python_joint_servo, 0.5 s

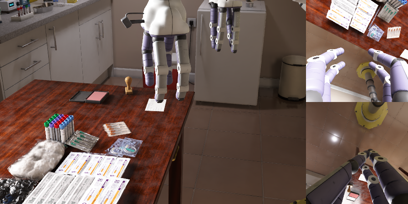R joints 124 -2 -87 78 -59 97 129, 549 158 233, 0 0 -100, -69 72 0, 0, tips 29 34 231, 29 53 253, -29 20 250, -29 -20 250. L joints 15 128 -9 88 -53 97 -53, 457 849 273, 0 0 -100, 69 -72 0, 87, tips 29 52 235, 29 -61 238, -29 -61 238, -29 61 238. Torso joints 363. Camera -50 1769 660, 47 -79 -39, -86 -51 0
right.servo_j([2.171, -0.038, -1.522, 1.361, -1.028, 1.702, 2.256])
right.gripper.move(0.000)
right.move_thumb(0.029, 0.034, 0.231)
right.move_index(0.029, 0.053, 0.253)
right.move_middle(-0.029, 0.020, 0.250)
right.move_ring(-0.029, -0.020, 0.250)
left.servo_j([0.261, 2.233, -0.150, 1.529, -0.927, 1.694, -0.932])
left.gripper.move(0.087)
left.move_thumb(0.029, 0.052, 0.235)
left.move_index(0.029, -0.061, 0.238)
left.move_middle(-0.029, -0.061, 0.238)
left.move_ring(-0.029, 0.061, 0.238)
torso.move(0.363)

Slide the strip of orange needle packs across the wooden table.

right.move_thumb(0.004, 0.004, 0.232)
right.move_index(0.029, 0.020, 0.176)
right.move_middle(-0.029, 0.017, 0.179)
right.move_ring(-0.029, -0.017, 0.179)
left.gripper.move(0.078)
left.move_index(0.029, -0.052, 0.234)
left.move_middle(-0.029, -0.053, 0.235)
left.move_ring(-0.029, 0.053, 0.235)
